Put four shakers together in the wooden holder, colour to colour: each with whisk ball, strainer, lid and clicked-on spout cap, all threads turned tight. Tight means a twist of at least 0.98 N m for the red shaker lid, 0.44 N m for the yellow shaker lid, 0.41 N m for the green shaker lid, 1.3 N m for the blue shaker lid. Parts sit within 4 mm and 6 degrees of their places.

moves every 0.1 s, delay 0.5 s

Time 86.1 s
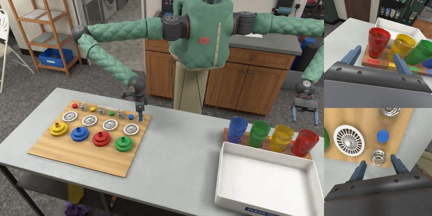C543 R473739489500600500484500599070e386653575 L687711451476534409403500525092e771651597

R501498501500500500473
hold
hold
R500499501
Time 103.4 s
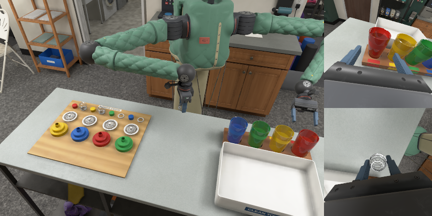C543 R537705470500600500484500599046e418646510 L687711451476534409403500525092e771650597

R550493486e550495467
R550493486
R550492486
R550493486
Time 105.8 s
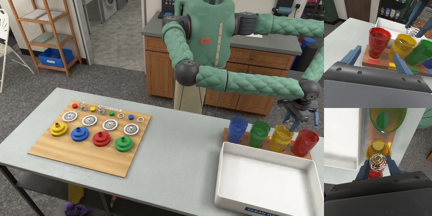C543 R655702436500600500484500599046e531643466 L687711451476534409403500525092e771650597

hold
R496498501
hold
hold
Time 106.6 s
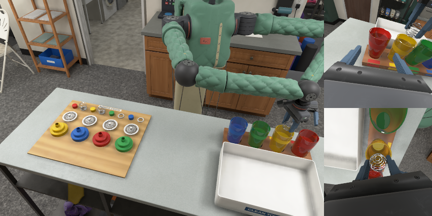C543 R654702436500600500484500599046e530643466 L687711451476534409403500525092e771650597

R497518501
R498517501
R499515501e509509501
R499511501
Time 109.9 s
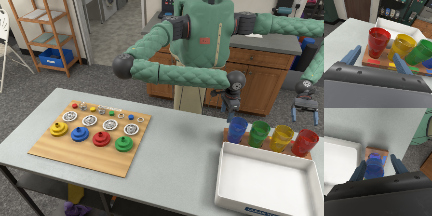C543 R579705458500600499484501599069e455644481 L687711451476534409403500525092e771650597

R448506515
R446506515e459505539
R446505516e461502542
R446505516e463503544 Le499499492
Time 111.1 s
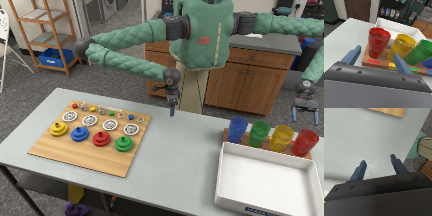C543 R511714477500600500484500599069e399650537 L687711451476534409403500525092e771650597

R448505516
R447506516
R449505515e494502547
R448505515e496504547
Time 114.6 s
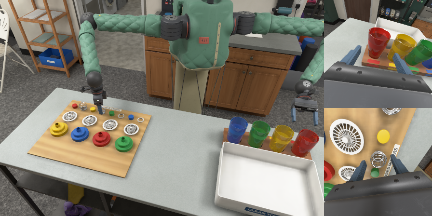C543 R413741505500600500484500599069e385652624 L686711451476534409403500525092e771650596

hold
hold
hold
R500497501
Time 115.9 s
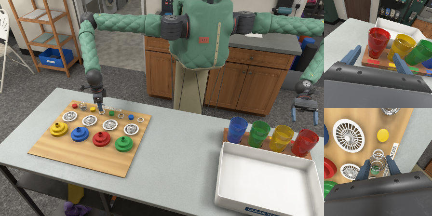C543 R415731505500600500484500599046e385652626 L686711451476534409403500525092e771650596

R552488487e497500454
R552490487e499499451
R553493487e500498447
R553494486e503498444
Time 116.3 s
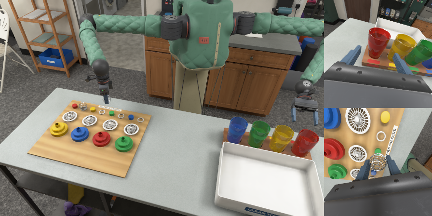C543 R431716500500600500484500599046e384653615 L687711451476534409403500525092e771650596

R553494486
R553493486
R553494487
R553493487
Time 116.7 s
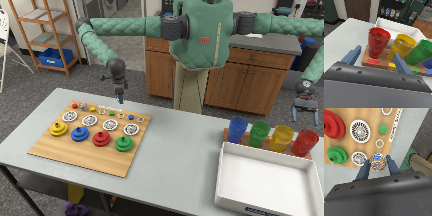C543 R453711494500600500484500599046e383652595 L686711451476534409403500525092e771650596

R552493486
R552493486
R551493487
R552494487
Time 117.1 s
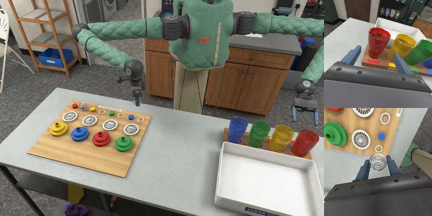C543 R477709487500600500484500599046e386651571 L686711451476534409403500525092e771650596

R553494486
R552493486
R552493487e538487445
R552494487e541486446
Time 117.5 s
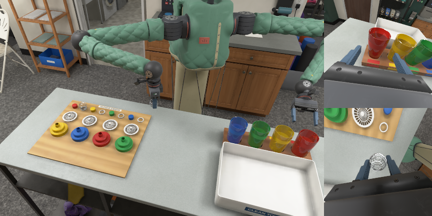C543 R499707480500600500484500599046e395651546 L687711451476534409403500525092e771650597

R552493486e543491449
R551494487
R551493486
R551493486
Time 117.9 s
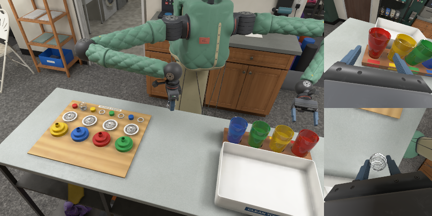C543 R523705474500600501484499599046e409649521 L687711451476534409403500525092e771650597

R552494486
R551494486e550495464
R550494487
R551493487
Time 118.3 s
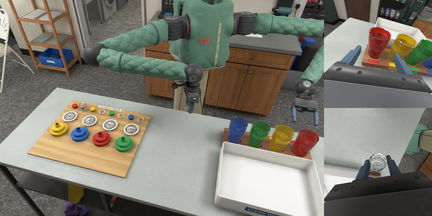C543 R546703467499600500484500599046e427646501 L687711451476534409403500525092e771650597

R550493486
R551493486
R550494486e552498478
R551495486e554497480
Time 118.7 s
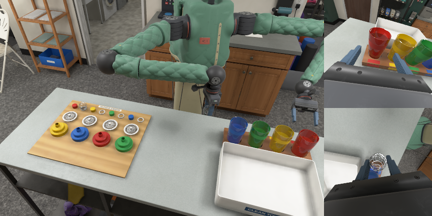C543 R569700460499600501484499599046e448644485 L687712451476534409403500525092e771650597

R551495486
R550497487
R549499487
R543503488
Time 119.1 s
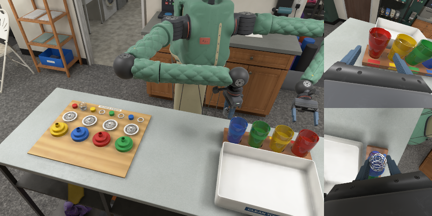C543 R592698453499600501484499599046e470642474 L687711451476534409403500525092e771650597

R534506490
R521509494
R510510498
R502506500
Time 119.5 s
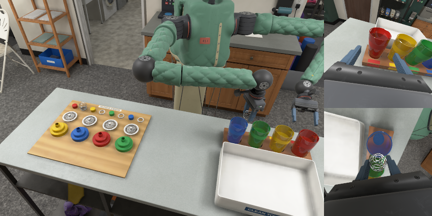C543 R615697447499600501484499599046e493642468 L687711451476534409403500525092e771650597

hold
hold
hold
hold
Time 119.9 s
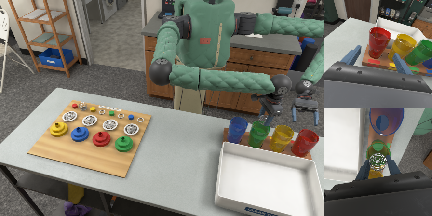C543 R628701443499600500484499599046e503644466 L687712451476534409403500525092e771650597

hold
R498498501
R496498501
hold
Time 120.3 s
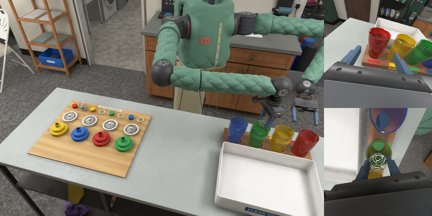C543 R628702443500600500484500599046e504644466 L687711451476534409403500525092e771650597

hold
hold
R499506502
R499513503
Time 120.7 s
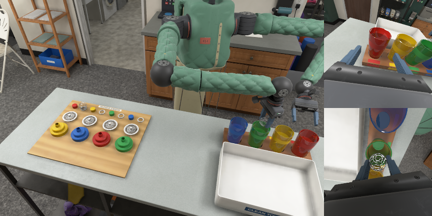C543 R628702443500600500484500599046e503644466 L687711451476534409403500525092e771650597

R499518503
R498519502
R498518501
R498515501
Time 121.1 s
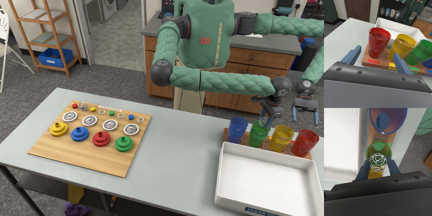C543 R628702443500600500484500599046e503645466 L687711451476534409403500525092e771650597

R499511501
R499508501500500500510
R499504501500500500505
hold
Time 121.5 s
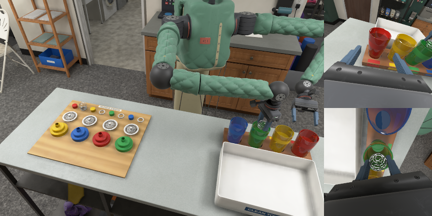C543 R628711443500600500484500599046e503650466 L687711451476534409403500525092e771650597

hold
hold
hold
R499497501
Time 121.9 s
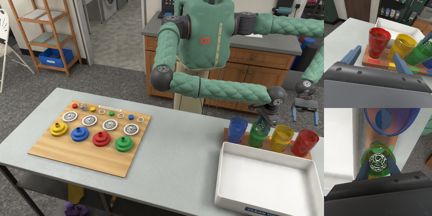C543 R628716443500600500484500599046e503652466 L687711451476534409403500525092e771650597

R499488501
R498478501e504489500
R496469502
R491465504
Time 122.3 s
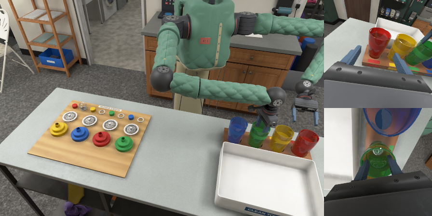C543 R628716443500600500484500599051e503652466 L687711451476534409403500525092e771650597

R479470507
R465483510500500500518
R454494513
R450501514
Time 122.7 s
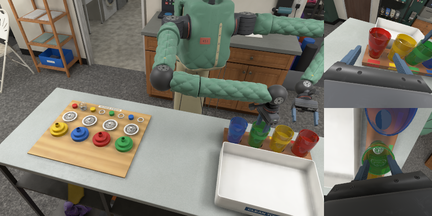C543 R628710443500600500484500599051e503647466 L687712451476534409403500525092e771651597

R448504515
R447505515
R448505515e457505515
R448505516e454504518
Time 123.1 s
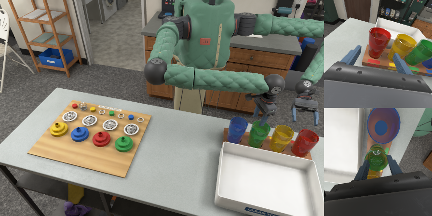C543 R617700447500600500484500599051e489643469 L687711451476534409403500525092e771650597

R448505516e456504520
R448506515e457506522
R448504514e455506525
R447504515e455505528
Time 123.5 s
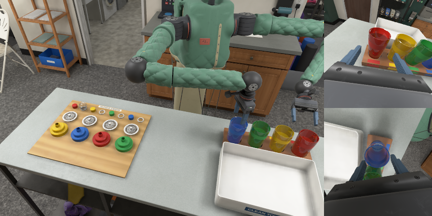C543 R594702453500600500484500599069e467645475 L687711451476534409403500525092e771650597

R447505516
R448504515
R448504515
R448505515
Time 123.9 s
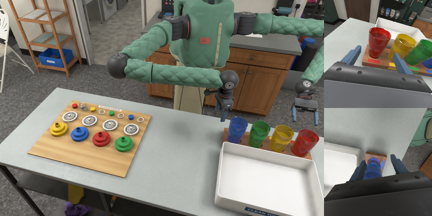C543 R572705459500600500484500599069e446646487 L687711451476534409403500525092e771650597

R447505515e461504540
R448505515e462503542
R448505516e466503544
R448505516e468504545
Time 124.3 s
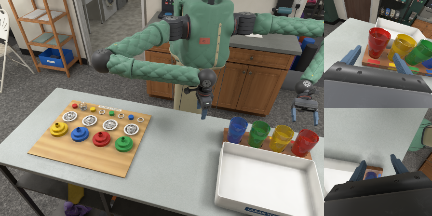C543 R549708466500600500484500599069e425648502 L687711451476534409403500525092e771650597

R448504515e470504547
R448505515e472503549
R448506515e475503551
R450504514
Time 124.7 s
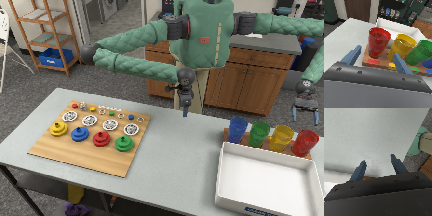C543 R527710472500600500484500599069e408650523 L687711451476534409403500525092e771650597

R449504515
R449505515
R449505515
R450504515
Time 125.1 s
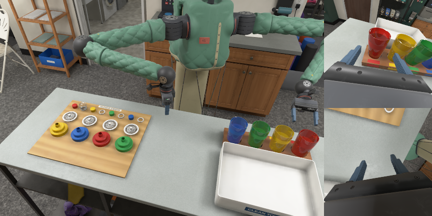C543 R504713479500600500484500599069e394651547 L687711451476534409403500525092e771650597

R449504516e493501548
R449505515e495502547
R449505515e497502545
R450504515e498501542
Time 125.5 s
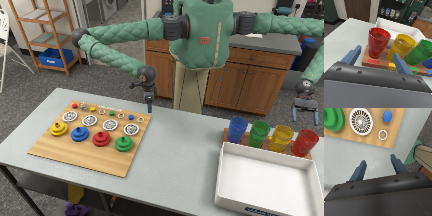C543 R481716485500600500484500599069e386651572 L687711451476534409403500525092e771650597

R450504515e500501538
R450504515e501500536
R450504515e502500534
R449504515e503500531
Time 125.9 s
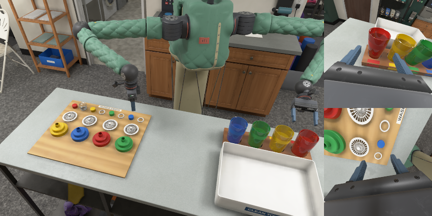C543 R458718491500600500484500599069e383652595 L686711451476534409403500525092e771650597

R450504515
R449505516
R449505516e505498524
R450504515e504501521
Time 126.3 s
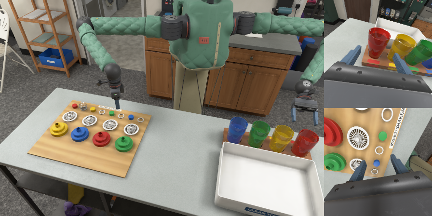C543 R436721498500600500484500599069e384652614 L686711451476534409403500525092e771650596

R451504515e503500517
R451504515e504500515
R456505513e502499511
R465506511e502500506
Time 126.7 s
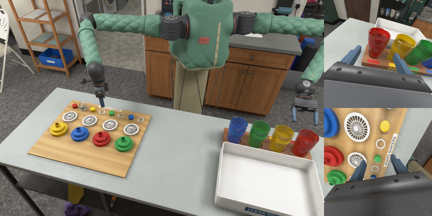C543 R413723504500600500484500599069e386651628 L686711451476534409403500525092e771650596

R478507508
R487507505
R495504502
hold
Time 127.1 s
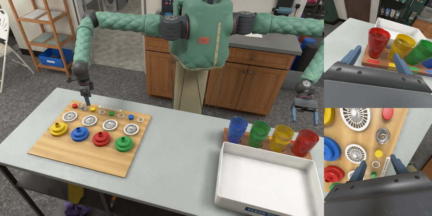C543 R391726511500600500484500599069e388651636 L686711451476534409403500525092e771650596

hold
hold
hold
hold
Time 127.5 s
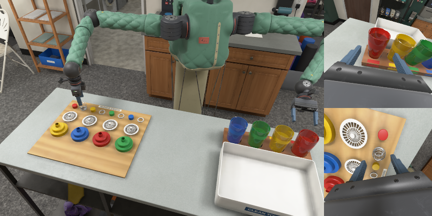C543 R382730513500600500484500599069e388651637 L686711451476534409403500525092e771650596

R503498501
hold
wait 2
R501506503
R502514504
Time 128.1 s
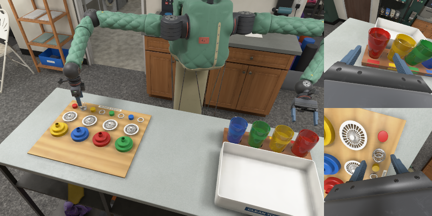C543 R382730513500600500484500599069e388651637 L686711451476534409403500525092e771650596

R502520503e500504494
R501522501
R500517501
R501512501
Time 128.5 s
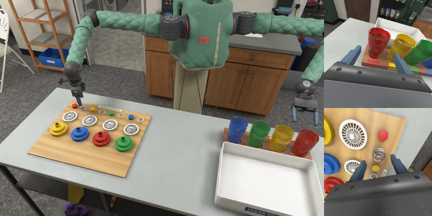C543 R383730513500600500484500599069e388651637 L686711451476534409403500525092e771650596

R501505501
hold
hold
R501498501500500500474
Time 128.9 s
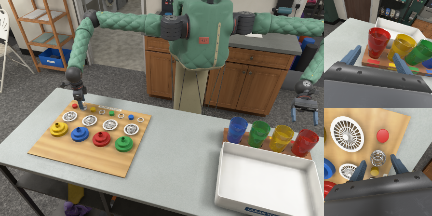C543 R383740514500600500484500599069e388652635 L686711451476534409403500525092e771650596

hold
hold
hold
hold
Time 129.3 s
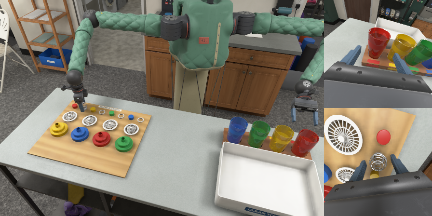C543 R383742514500600500484500599069e387652635 L686711451476534409403500525092e771650596

hold
R501496502
R501488502499500500495
R502477501e501501503
R506464499500500500500e500500502
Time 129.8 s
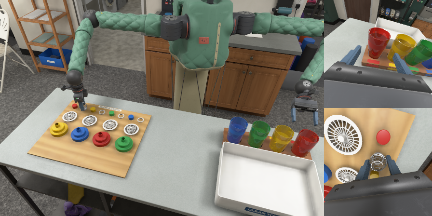C543 R383742514500600500484500599047e387652635 L686711451476534409403500525092e771650596

R512456498e499498500
R524456495e498499496
R534461492e497500491
R541470489e495500485
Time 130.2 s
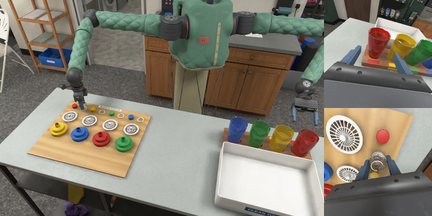C543 R383738514500600500484500599046e388652637 L686711451476534409403500525092e771650596

R546477487e494500480
R550483486e494500475
R550488487e494500473
R551491487e494501469
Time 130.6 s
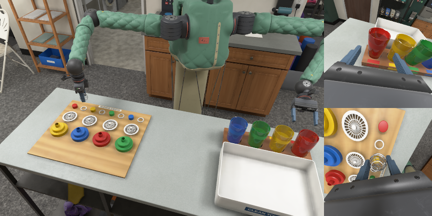C543 R393720511500600500484500599046e388651637 L687711451476534409403500525092e771650596

R551493488e494501466
R552493487e495500462
R551494487e495500459
R551494486e496500456
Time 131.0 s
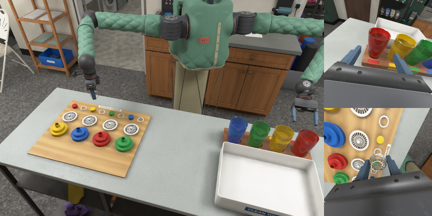C543 R414713505500600500484500599046e386651628 L686711451476534409403500525092e771650596

R550494487e498501454
R552493487
R551493487
R551494487
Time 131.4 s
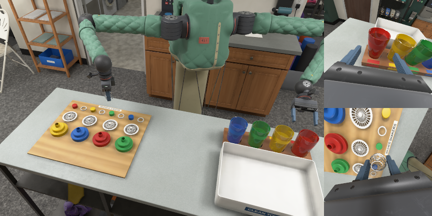C543 R436710498500600500484500599046e384651613 L686711451476534409403500525092e771650596

R552494487
R551493486
R551493486
R551494487
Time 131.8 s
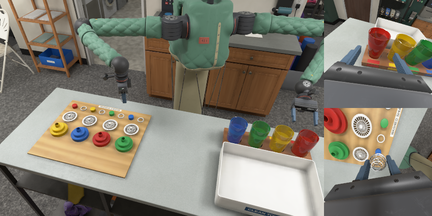C543 R458708492500600500484500599046e383651594 L686711451476534409403500525092e771650596

R551494487
R552493487
R550494487
R550494487
